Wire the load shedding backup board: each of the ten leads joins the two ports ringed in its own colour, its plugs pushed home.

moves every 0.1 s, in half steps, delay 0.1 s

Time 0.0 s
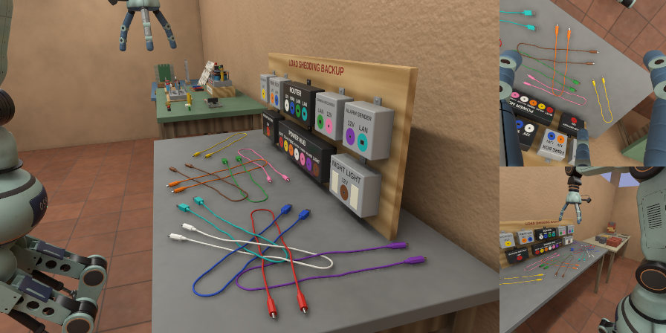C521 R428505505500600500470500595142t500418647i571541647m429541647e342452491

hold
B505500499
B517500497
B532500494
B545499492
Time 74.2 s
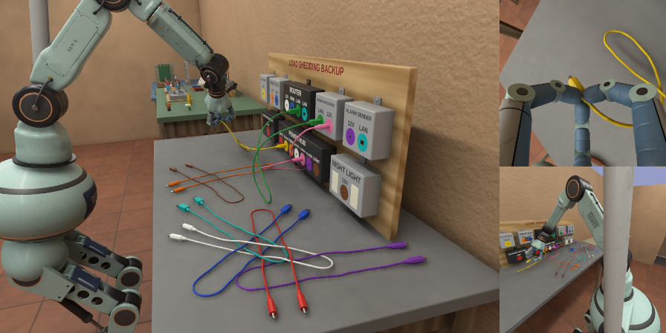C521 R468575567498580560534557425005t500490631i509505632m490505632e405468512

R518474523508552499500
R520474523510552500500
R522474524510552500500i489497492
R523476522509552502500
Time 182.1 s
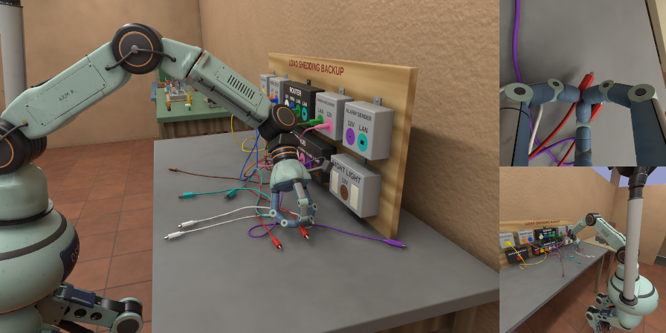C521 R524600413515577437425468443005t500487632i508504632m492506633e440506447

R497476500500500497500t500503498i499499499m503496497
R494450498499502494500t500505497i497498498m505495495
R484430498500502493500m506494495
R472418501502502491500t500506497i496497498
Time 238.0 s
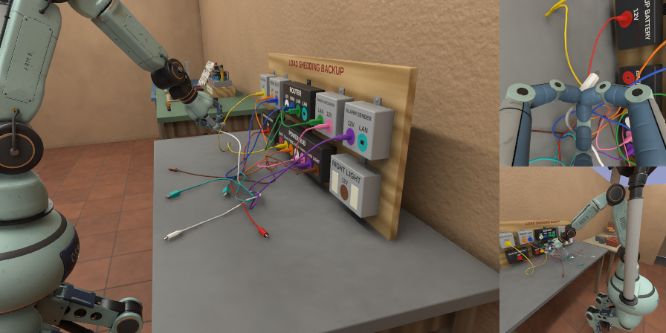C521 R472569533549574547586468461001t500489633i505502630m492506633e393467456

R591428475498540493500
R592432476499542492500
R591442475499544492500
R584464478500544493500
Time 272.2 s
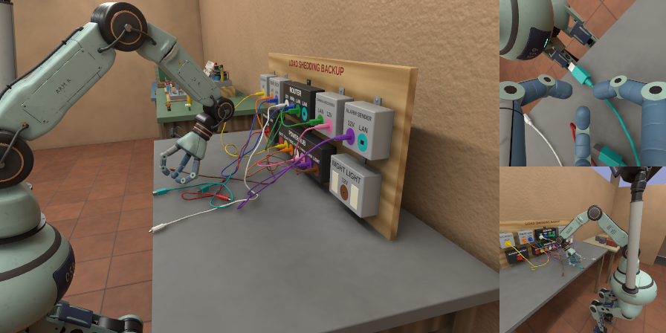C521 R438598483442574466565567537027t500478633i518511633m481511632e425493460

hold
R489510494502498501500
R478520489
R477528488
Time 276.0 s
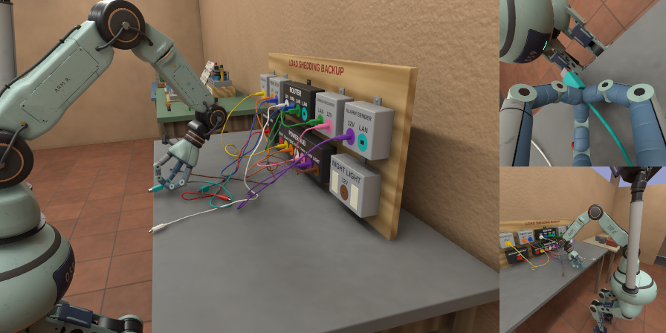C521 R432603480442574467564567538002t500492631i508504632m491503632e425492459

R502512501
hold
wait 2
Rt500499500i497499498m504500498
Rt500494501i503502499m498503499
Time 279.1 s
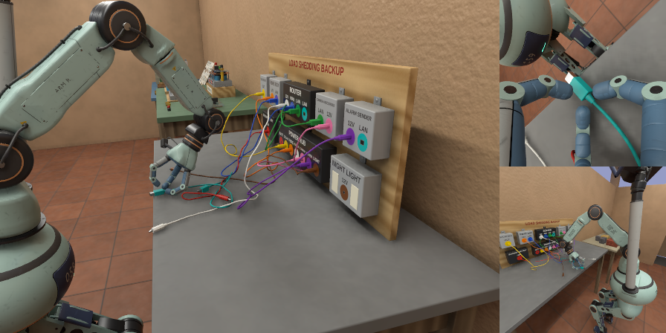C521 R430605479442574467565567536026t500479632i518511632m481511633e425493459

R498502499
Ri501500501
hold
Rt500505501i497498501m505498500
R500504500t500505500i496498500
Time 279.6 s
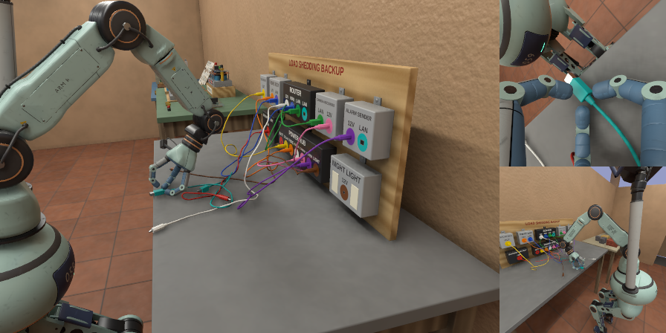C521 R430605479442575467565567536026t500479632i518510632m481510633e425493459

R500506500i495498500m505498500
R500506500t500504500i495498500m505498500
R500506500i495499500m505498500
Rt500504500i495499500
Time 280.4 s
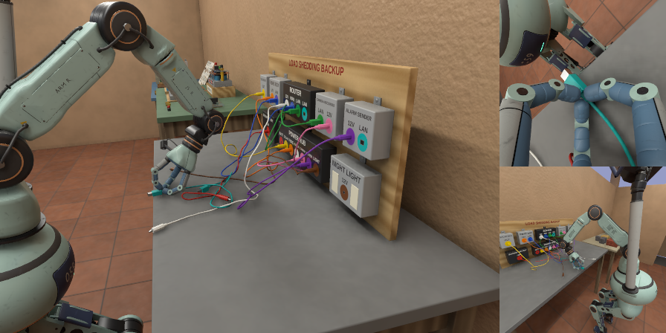C521 R430606479442575467565567536007t500489634i511505633m490505634e425493460

Rt500503496i495498495m505498495
Rt500503497
Rt500502499i495499497
R498496499t500501500
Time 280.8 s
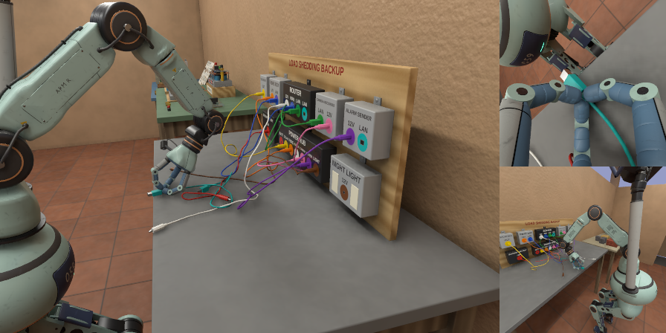C521 R430606479442574467565567536005t500490631i510504632m490504632e425493460

R498486499
R500472500
R500466500t500502500m505499498
R500476500
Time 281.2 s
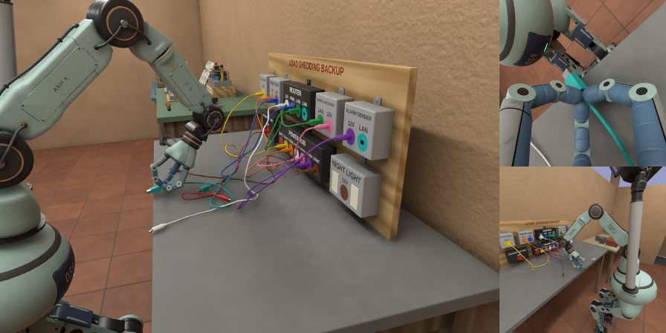C521 R430602479442575467565567536004t500491631i509504632m491504632e424491459

Rm505499498
Rt500501499i495498497
Rm505498497
R500498500t500502498i494498496m506498496
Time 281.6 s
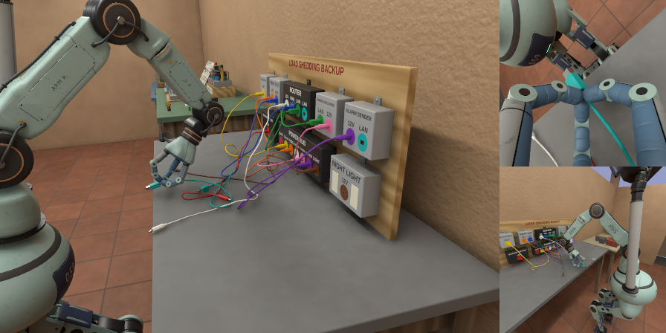C521 R430600479442574467565567536003t500492631i509504632m491504632e423490458

R501480498502502497500t500504498i490496494m509496494
R506462495505508494500t500505497i489496493m510496493
R521454486505520494500
R535456476504532495500m511495493
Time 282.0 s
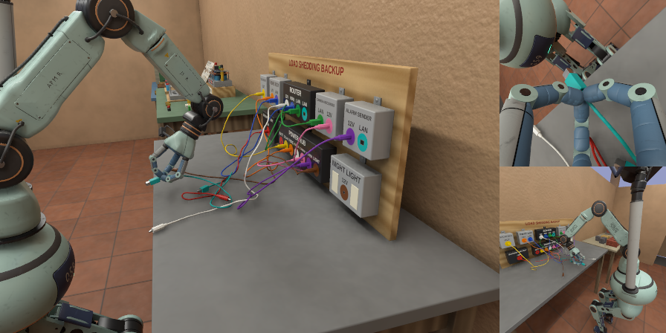C521 R431594478443577471569564535002t500493630i509504633m491504632e421486455

R545462469502542497500i489495492
R548468466502548497500t500504498
R551472465502550497500m511495492
R552476464501550498500
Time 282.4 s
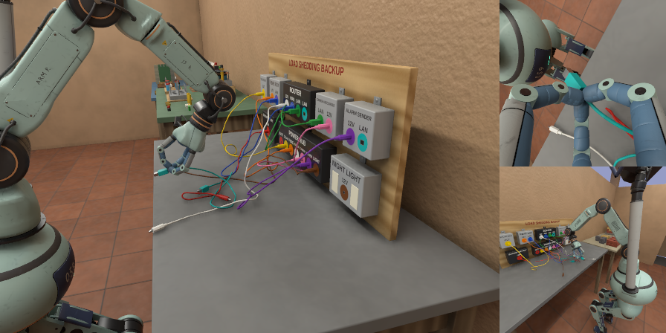C521 R443586471439579496579561508001t500493630i509503633m491503633e421481442

R552476464501550498500
R550478463501550498500
R550478463502552497500
R549480464502550497500
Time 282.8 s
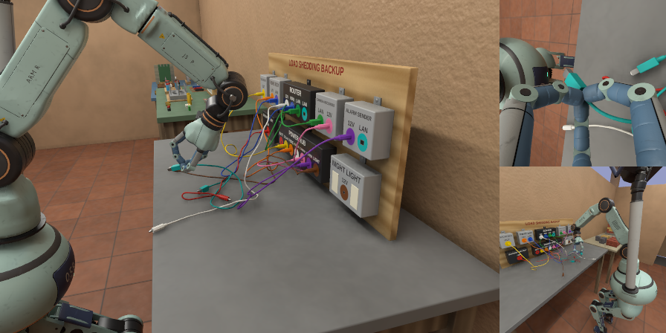C521 R453581465442580517578560481001t500493630i509503633m491503633e422479435

R551480465502550497500
R552478467502550497500
R549478467504550498500
R548480469504550498500
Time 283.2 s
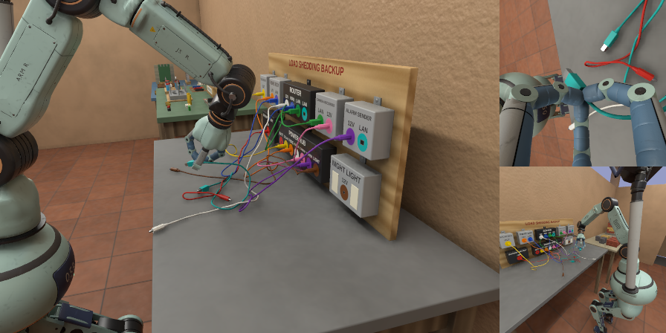C521 R466576457457580542564560451001t500493630i509503633m491503633e420477425

R551480468502550497500
R551476468502550497500
R549474467502552497500
R551474465502552497500
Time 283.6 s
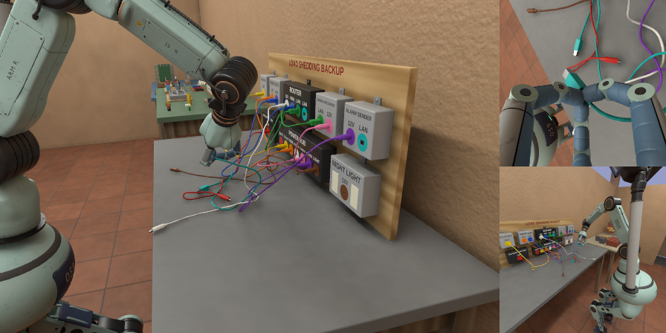C521 R476571451475580555545560434001t500493630i509503633m491503633e418475421

R550472463502550497500
R549472464504550498500
R549470464504550498500
R549470464504550498500
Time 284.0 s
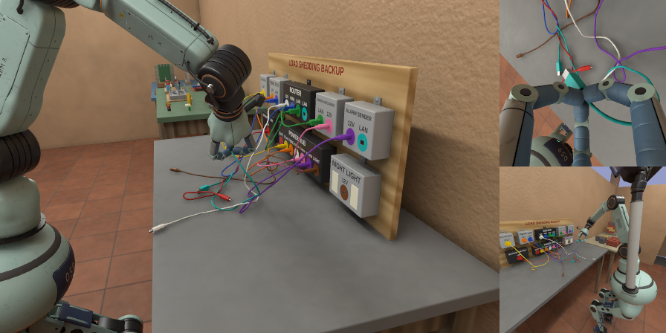C521 R488565443499578562518561423001t500493630i509503633m491503633e414472418

R550470463504552498500
R550472463504552498500
R552472464505550496500
R553474465505550496500
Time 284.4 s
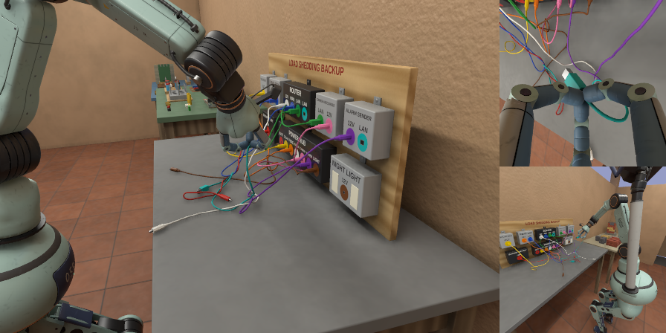C521 R500558434524576560488564424001t500493630i509503633m491503633e410470416

R553480465507550498500
R555482466507550498500
R557486467507550498500
R558488469510552497500
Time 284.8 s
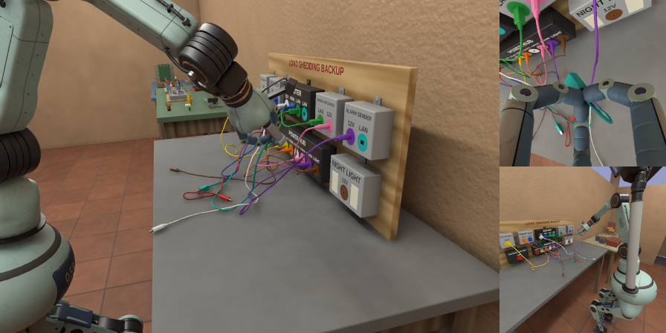C521 R515554425549573548459568439001t500493630i509503633m491503633e408469416

R557492470510550497500
R560496470510550497500
R559500474511546496500
R557502477511542496500
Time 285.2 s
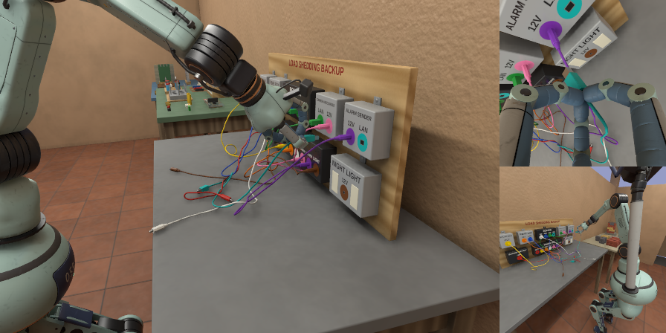C521 R526552419564569535443572461001t500493630i509503633m491503633e410470416

R556508485510534497500
R558512493508526496500
R549514501
R538512506
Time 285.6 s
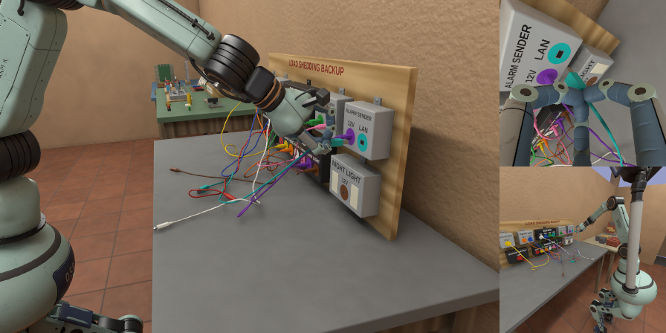C521 R539554416572565524438576480001t500493630i509503633m491503633e416473416

R521506506500500497500
hold
R499500502
hold
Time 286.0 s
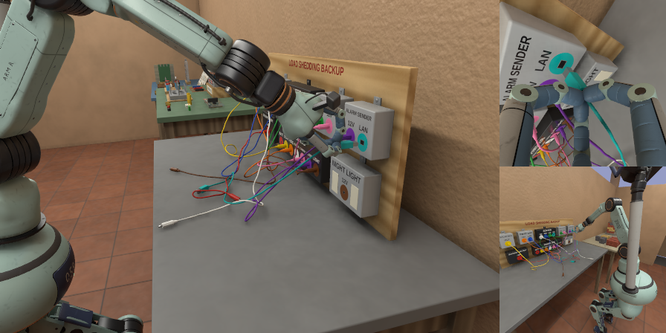C521 R543555417573564524439576480001t500493630i509503633m491503633e420476416

hold
hold
hold
hold
hold
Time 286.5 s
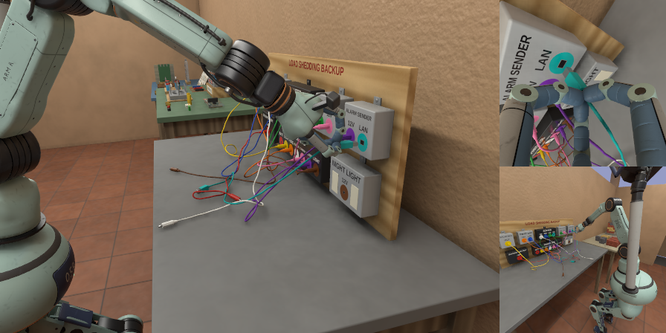C521 R543556417573564524439577480001t500493630i509503633m491503633e420476416

hold
hold
hold
hold
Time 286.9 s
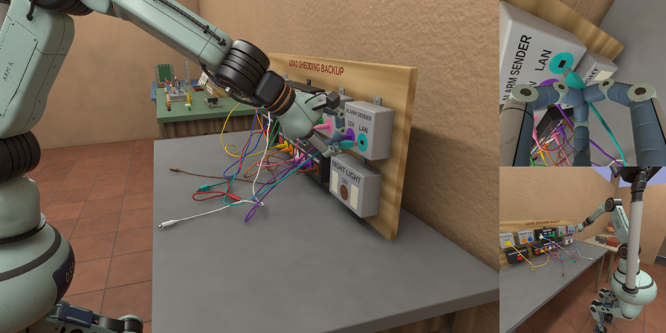C521 R543556417573564524439577480001t500493630i509503633m491503633e420476416

hold
R507500500501500498500
R516500502
R516500502
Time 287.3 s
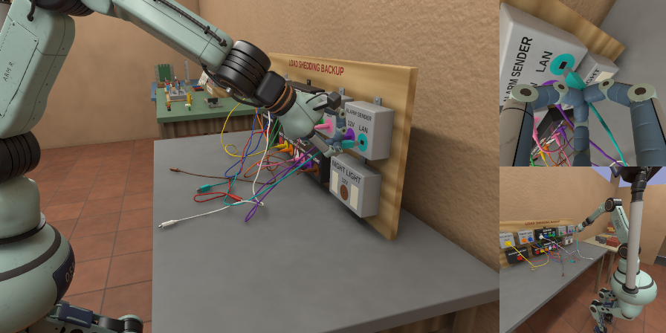C521 R544556417573564524439577480001t500493630i509503633m491503633e420476416

R510498503
R508498503
R509500502
R509500502
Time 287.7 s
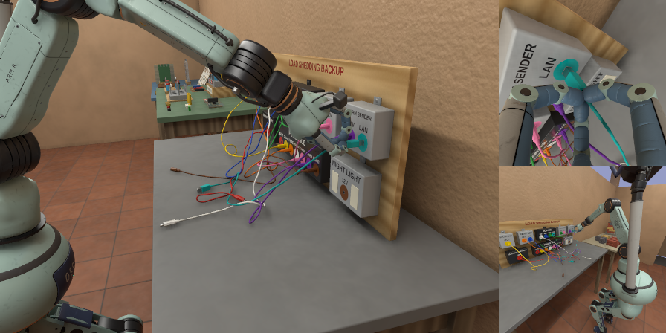C521 R546555417573564524439577480001t500493630i509503633m491503633e422478416

R509500502
hold
hold
R504500501
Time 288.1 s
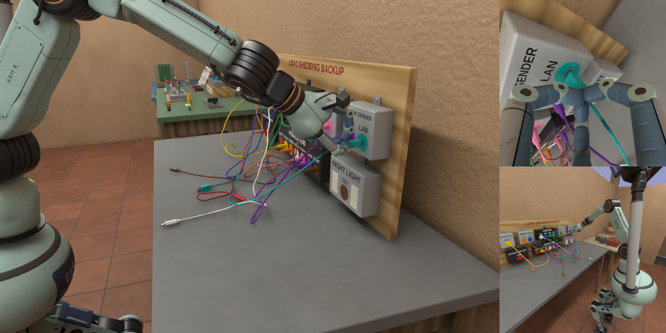C521 R547556417573564524439577480001t500493630i509504633m491503633e423478416

hold
hold
R508500503
R512500504
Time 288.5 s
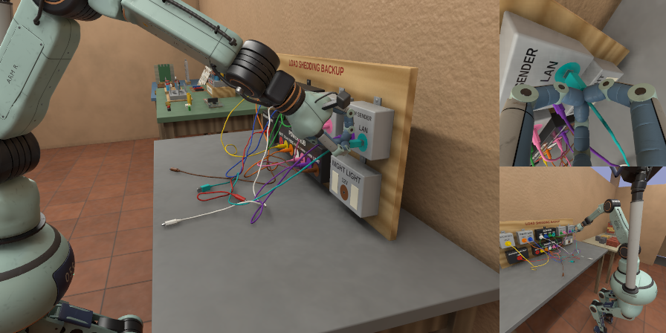C521 R547555417573564524439577480001t500494630i509504633m491503633e423478416

R516500505
R518500506
R518500506
R518500506
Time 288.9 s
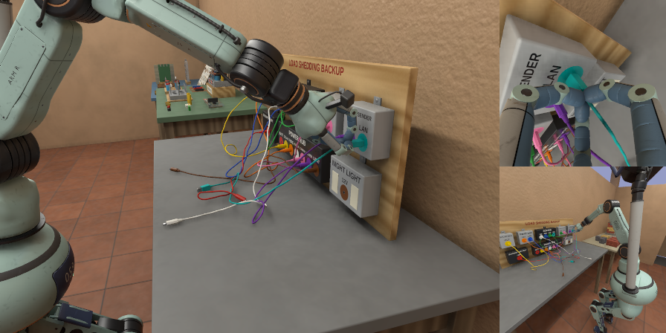C521 R549555418573564524439577480001t500494629i509505633m491505633e424479416

R516500505501500498500
R515502504
hold
hold
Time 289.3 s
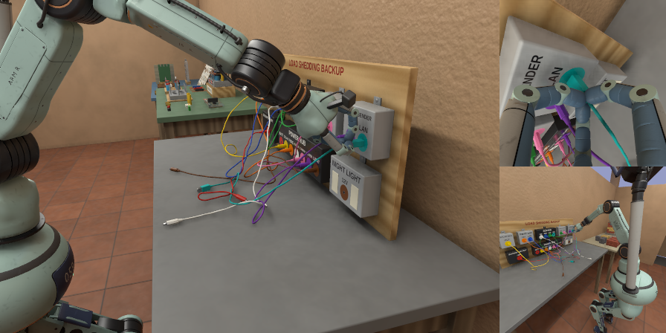C521 R550555418573564524440577480002t500495629i509506632m490506633e425480416

R507502500t500501500i491494494m510494493
R500502500t500494502i498498497m503498497
R498502499t500486504i507503500m494503499
R497500498t500484504i510505500m491506500
R492496497t500487503i510506501m490507501
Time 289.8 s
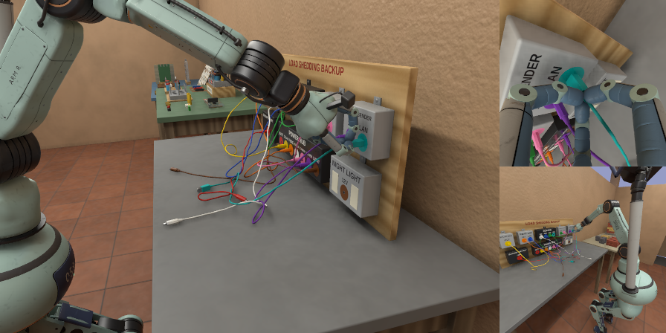C521 R550555418574563524440577480005t500490630i509505631m490505632e425479416

R488490499t500495500i506503501m494504501
R485480496m498501500
R482470494
R481458496500502497500i499500500
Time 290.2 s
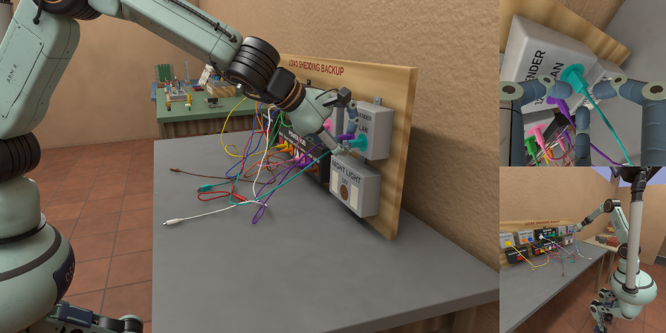C521 R547553418574563524440577480027t500478633i519511632m481511633e422478416

R477452498
R459468515500508497500
R441490533500516500500
R422520551500522503500
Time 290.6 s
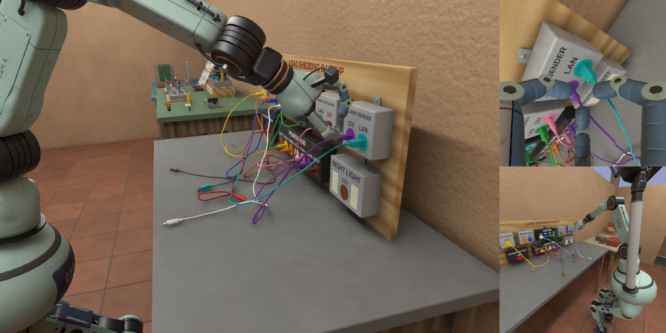C521 R540544419576562520441579483027t500478632i518511632m481511632e410470419

R413546563501524506500
R410562568503524510500i501500500
R413566567504524508500
R413570567503524510500
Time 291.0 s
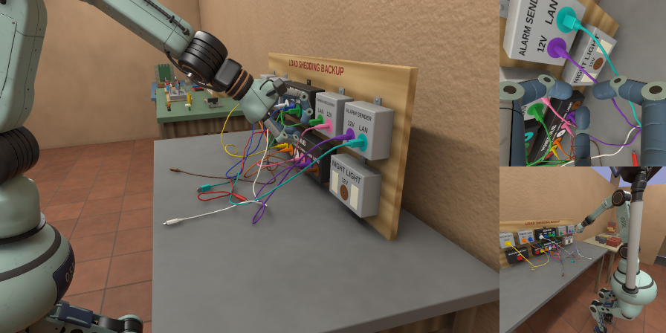C521 R521554433576565508435576496027t500478632i518511632m481511632e399465424

R412570564502524511500
R409570562502524511500
R409568559501522508500
R411568563501522508500
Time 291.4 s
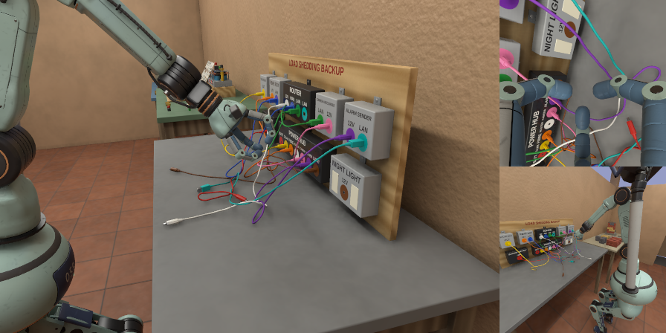C521 R504567445572569496431572508027t500478632i519511632m481511632e397465427

R418568566502522507500
R427570565502522507500
R440566557501520506500
R457566548500520507500
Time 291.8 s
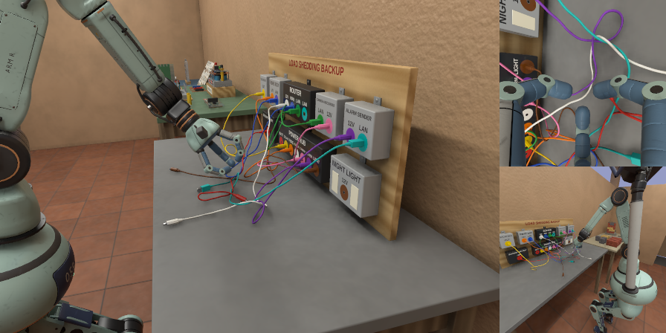C521 R485582459568572485431569520027t500478632i519511632m481511632e401467435

R478562533498518506500
R500552513496512505500
R514538498498506503500
R514522495499504502500
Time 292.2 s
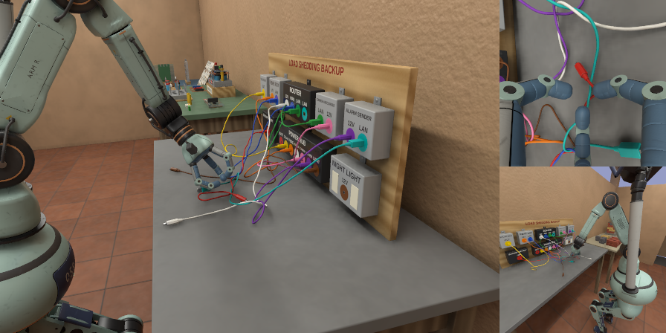C521 R479595466562574475432567528027t500478632i519511632m481511632e409475446

hold
hold
hold
hold
